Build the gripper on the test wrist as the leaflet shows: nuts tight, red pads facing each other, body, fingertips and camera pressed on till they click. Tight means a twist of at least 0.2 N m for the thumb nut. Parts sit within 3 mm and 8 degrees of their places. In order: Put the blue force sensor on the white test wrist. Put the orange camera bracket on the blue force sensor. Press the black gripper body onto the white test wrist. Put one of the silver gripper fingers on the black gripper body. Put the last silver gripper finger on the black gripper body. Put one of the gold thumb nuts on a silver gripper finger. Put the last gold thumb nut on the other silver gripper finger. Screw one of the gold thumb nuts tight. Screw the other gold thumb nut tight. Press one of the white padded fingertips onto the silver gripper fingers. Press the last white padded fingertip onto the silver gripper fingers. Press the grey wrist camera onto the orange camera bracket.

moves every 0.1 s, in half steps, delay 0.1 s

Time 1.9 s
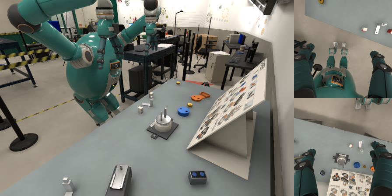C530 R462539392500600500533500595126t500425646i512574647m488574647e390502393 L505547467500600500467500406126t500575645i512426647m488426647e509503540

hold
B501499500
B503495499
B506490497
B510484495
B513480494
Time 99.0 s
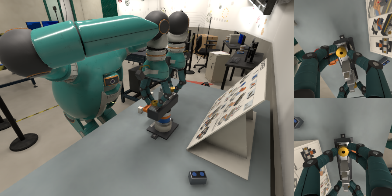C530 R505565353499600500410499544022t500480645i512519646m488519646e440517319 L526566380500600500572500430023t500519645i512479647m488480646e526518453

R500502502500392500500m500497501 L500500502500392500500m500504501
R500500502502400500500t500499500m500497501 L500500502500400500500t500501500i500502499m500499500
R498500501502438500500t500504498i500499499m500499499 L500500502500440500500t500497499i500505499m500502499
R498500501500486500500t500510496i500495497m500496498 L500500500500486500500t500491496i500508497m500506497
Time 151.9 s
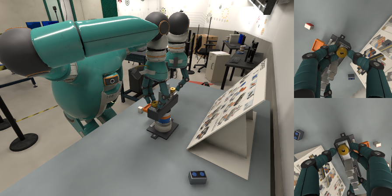C530 R505566354500600500440500580031t500476645i512524647m488524647e440516319 L526567381500600499599500487021t500519644i512480647m488482646e527518455

L506504501502498499500t500499502i500506500
L504504501502500499500t500497500i500501499
L502502500500502500500t500494497i500507497m500506498
L502502500500516500500t500480490i500518492m500518493
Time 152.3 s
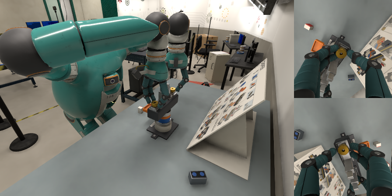C530 R505566354500600500440500580031t500476645i512524647m488524647e440516319 L526567381500600500599500486019t500517645i512482647m488480646e527518454

L504502499500530500500t500470482i500528487m500528488
L504500499500538498500t500468480i500529486m500529487
L504500499500540498500i500530486
L502500499500542500500t500470481i500527486m500529486
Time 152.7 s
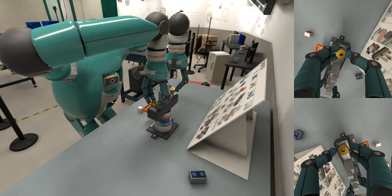C530 R505566354500600500440500580031t500476645i512524647m488524647e440516319 L527568381500600500591500458013t500514643i512486645m488482646e527519454

L502500499500542500500t500471482i500525488m500529487
L502500499500544500500t500471483i500524488m500528487
L502498499500544498500
L502500499500544498500t500472484i500523489
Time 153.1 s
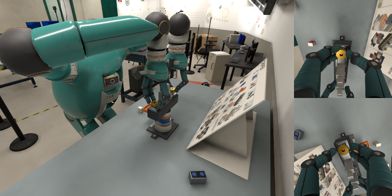C530 R505566354500600500440500580031t500476645i512524647m488524647e440516319 L527568381500600501574500432010t500513643i512493643m488480646e527520454

L499500496498544500500t500473484i500519491m500530486
L495498495500544500500t500475486i500506498
L496498499500544500500t500479489i500501500m500527489
L496500499500544500500t500481490m500526490
